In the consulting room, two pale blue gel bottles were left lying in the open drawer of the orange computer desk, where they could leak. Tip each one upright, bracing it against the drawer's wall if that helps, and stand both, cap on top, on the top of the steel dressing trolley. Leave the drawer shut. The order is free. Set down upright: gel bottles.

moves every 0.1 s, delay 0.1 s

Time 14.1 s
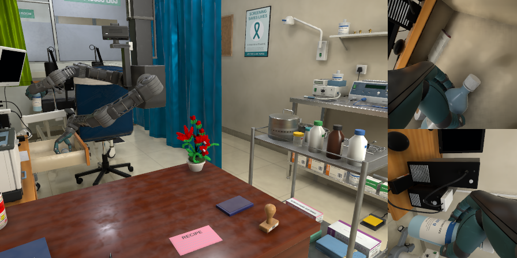C515 R255562665446559560426500433040t514512624i521567626m505565626r488561621e297524743 L292649659522592467586498552038t516486624i521435625m504432625r487431621e373584630

L500495500501500501500i500520494m500512497r500504499
L500485500504500503500r500504499
L501472501508500505500
L502460502512500508500e504491465
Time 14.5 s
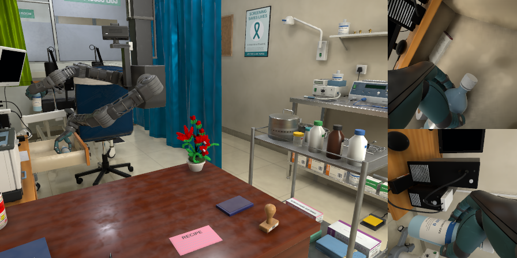C515 R255562666446559560426500433040t514512624i521567626m505565626r488561621e297524743 L292645659520593471586498552036t516486624i522437626m504433626r488433621e373584627

L504452506515500509500e505489463
L506449511516499510500e507492468
L508449517517499511500e509498476
Rt501532493r500497499 L510451522516499511500e509501483
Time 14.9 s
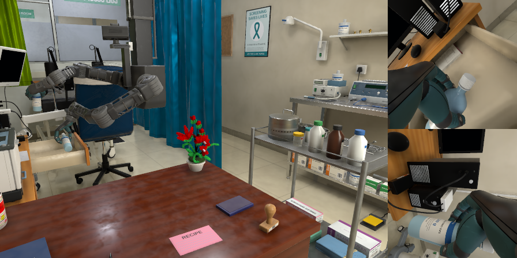C515 R255562665446559560426500433040t514512624i521567626m505565626r488561621e297524743 L294627663507599491586499552036t516486624i522437626m503433626r488433621e375581614

L512454526516499511500e508503489
R500500500 L514457529516499511500e507505494
L516462531516498512500e507508497
L518470532517498512500e508512500
